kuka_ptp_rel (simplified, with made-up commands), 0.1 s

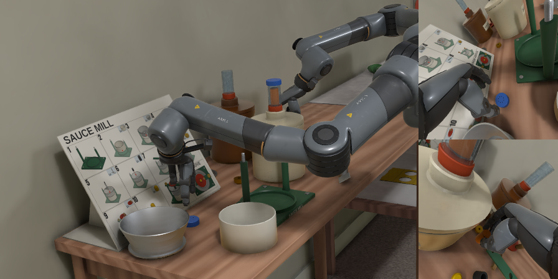R joints 75 60 -75 110 -123 61 -120, 534 -47 108, 0 0 -100, 97 25 0, 16, tips 17 27 123, 25 61 125, 6 58 124, -13 40 64. L joints 20 61 -2 82 92 -84 -57, 558 447 82, 0 0 -100, -51 86 0, 57, tips 17 -10 124, 27 -83 125, 6 -84 124, -13 -40 67. Torso joints 617. Camera -325 1615 660, 54 -79 -29, -84 -54 -9

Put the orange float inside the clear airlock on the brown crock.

R: PTP_REL {A1 1.94, A2 0.72, A3 1.56, A4 -0.62, A5 3.32, A6 1.62, A7 -1.99}
R: GRIP(0.8)
R: SET_thumb({thumb_x 0.0, thumb_y 1.3, thumb_z -0.8})
R: SET_middle({middle_x 0.0, middle_y 0.1, middle_z -0.9})
L: GRIP(57.2)
